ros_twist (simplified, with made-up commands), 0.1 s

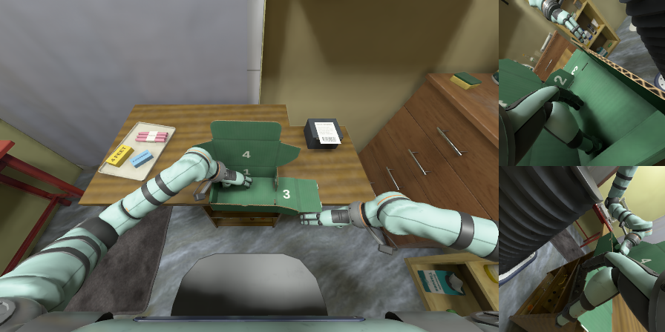R 281 -217 787, 16 5 -99, 6 100 6, 81, tips 13 -11 103, 18 89 104, 3 90 105. L 410 43 774, 14 -1 -99, -6 100 -1, 65, tips 11 0 104, 17 -78 105, 4 -78 105. Base. Head 0 48. Camera 150 -1 1319, 54 0 -84, 0 -100 0

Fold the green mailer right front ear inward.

right_twist: {linear: {x: 0.078, y: 0.054, z: -0.017}, angular: {x: -0.05, y: -0.14, z: 0.01}}
right_gripper: {position: 0.081}
right_thumb: {thumb_x: 0.000, thumb_y: 0.000, thumb_z: 0.000}
right_index: {index_x: 0.000, index_y: 0.000, index_z: 0.000}
right_middle: {middle_x: 0.000, middle_y: 0.000, middle_z: 0.000}
left_twist: {linear: {x: 0.000, y: 0.000, z: 0.000}, angular: {x: 0.00, y: 0.00, z: 0.00}}
left_gripper: {position: 0.064}
left_thumb: {thumb_x: 0.000, thumb_y: 0.000, thumb_z: 0.000}
left_index: {index_x: 0.000, index_y: 0.000, index_z: 0.000}
left_middle: {middle_x: 0.000, middle_y: 0.000, middle_z: 0.000}
cmd_vel: {linear: {x: 0.000, y: 0.000}, angular: {z: 0.00}}
head: {pan: 0.00, tilt: 0.00}
